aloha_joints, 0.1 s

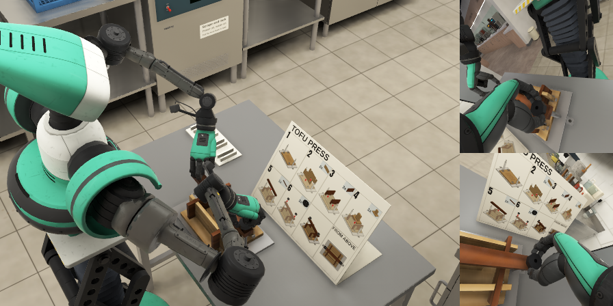R joints 58 62 -91 132 22 -82 99, 371 -190 154, 0 1 -100, 94 -35 0, 29, tips 14 25 124, 24 69 125, 6 69 125, -10 43 55, -22 42 51. L joints 87 34 -113 90 129 -61 -95, 371 60 154, 0 0 -100, 67 74 0, 29, tips 15 -26 124, 24 -69 125, 7 -70 125, -10 -43 56, -22 -41 51. Torso joints 440. Base. Camera -219 -974 1409, 40 59 -70, 83 -56 1
[1.518, 0.588, -1.980, 1.567, 2.249, -1.071, -1.651, 0.30, 0.015, -0.026, 0.124, 0.024, -0.069, 0.125, 0.007, -0.070, 0.125, -0.010, -0.043, 0.056, -0.022, -0.041, 0.051, 1.015, 1.090, -1.586, 2.296, 0.380, -1.431, 1.736, 0.30, 0.014, 0.025, 0.124, 0.024, 0.069, 0.125, 0.006, 0.069, 0.125, -0.010, 0.043, 0.055, -0.022, 0.042, 0.051, 0.440, 0.000, 0.000, 0.000]

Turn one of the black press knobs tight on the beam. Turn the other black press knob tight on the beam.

[1.508, 0.424, -1.964, 1.407, 2.227, -1.358, -1.993, 0.15, 0.015, -0.044, 0.119, 0.022, -0.060, 0.123, 0.007, -0.061, 0.122, -0.010, -0.043, 0.055, -0.021, -0.041, 0.052, 0.967, 0.902, -1.493, 2.192, 0.480, -1.800, 2.086, 0.15, 0.017, 0.045, 0.118, 0.022, 0.058, 0.123, 0.006, 0.059, 0.122, -0.010, 0.043, 0.056, -0.022, 0.042, 0.051, 0.438, 0.000, 0.000, 0.000]
